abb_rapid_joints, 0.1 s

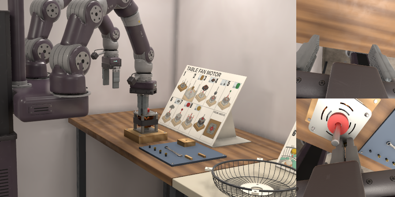R joints -24 25 29 95 0 31 -17, 412 -32 111, 0 -1 -100, 66 -75 0, 7. L joints 16 15 28 98 0 39 -16, 422 291 173, 0 0 -100, 0 -100 0, 94. Torso joints 725. Base. Camera -441 -1586 493, 48 86 -18, 87 -49 2
T_ROB_R: MoveAbsJ [-24.1,24.8,29.3,95.0,-0.4,31.0,-17.0], vmax, fine, tool0;
T_ROB_R: g_MoveTo 7.0;
T_ROB_L: MoveAbsJ [15.7,15.4,27.8,97.7,0.3,38.8,-15.9], vmax, fine, tool0;
T_ROB_L: g_MoveTo 94.0;
Set_torso [725.3];
Set_base [0.0,0.0,0.0];

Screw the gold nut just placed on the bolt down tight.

T_ROB_R: MoveAbsJ [-24.1,24.4,29.7,95.2,-0.6,30.4,13.3], vmax, fine, tool0;
T_ROB_R: g_MoveTo 0.0;
